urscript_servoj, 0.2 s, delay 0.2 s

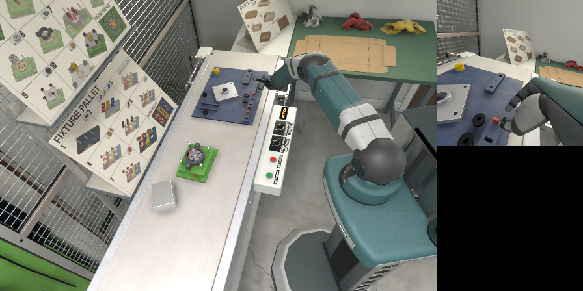R joints 82 78 63 -8 46, 199 -742 61, 47 -24 -85, -46 -89 0, 6, tips 15 32 125, 15 62 125, 6 44 74. Torso joints 866. Base. Camera 425 347 1077, 1 -61 -79, -98 13 -12
servoj([1.4309, 1.3642, 1.0980, -0.1423, 0.8041])
rq_move(239)
set_thumb([0.015, 0.032, 0.125])
set_index([0.015, 0.062, 0.125])
set_middle([0.006, 0.044, 0.074])
set_torso([0.866])
set_base([0.000, 0.000, 0.0000])

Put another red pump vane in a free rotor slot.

servoj([1.4162, 1.4563, 0.9812, -0.1194, 0.8044])
set_thumb([0.015, 0.031, 0.125])
set_base([0.000, 0.000, -0.0001])
